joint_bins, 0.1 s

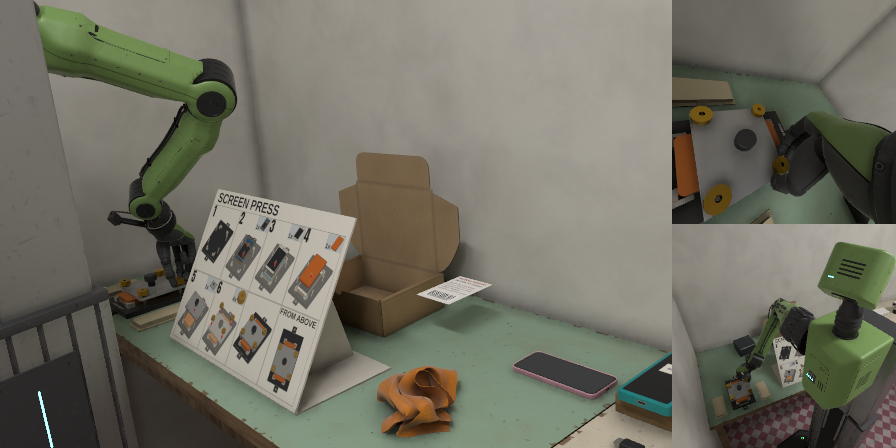R joints -54 57 109 -54 108, 173 -475 49, -8 6 -100, 47 -88 -9, 30, tips 15 24 124, 24 71 126, 7 69 126, -10 40 65. Torso joints 809. Base. Camera -1096 345 528, 66 -70 -26, -74 -66 -10

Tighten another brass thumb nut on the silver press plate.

127 129 128 130 128 58 128 128 128 128 130 128 128 128 128 128 128 128 128 128 128 128
